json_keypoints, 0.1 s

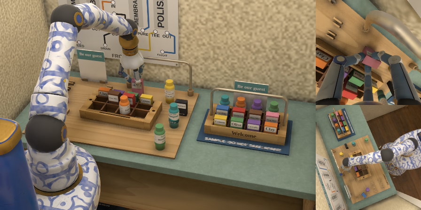R 646 -56 87, 19 2 -98, 11 -99 0, 21, tips 0 -17 145, 16 8 146, -18 9 146. Base. Camera -830 -599 1091, 78 24 -58, 27 -96 -3
{"arm": {"points": [622.6, -57.9, 204.7, 643.6, -35.3, 86.9, 648.0, -76.3, 87.1], "thumb": [0.0, -17.4, 144.9], "index": [15.8, 8.3, 145.7], "middle": [-18.4, 9.5, 145.9]}, "base": [0.0, 0.0, 0.000]}

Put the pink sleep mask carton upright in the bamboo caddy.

{"arm": {"points": [620.9, -57.1, 212.4, 642.7, -41.7, 94.7, 645.6, -68.2, 94.7], "thumb": [0.0, -4.7, 138.3], "index": [-5.0, -1.7, 133.8], "middle": [3.0, -0.8, 134.2]}}
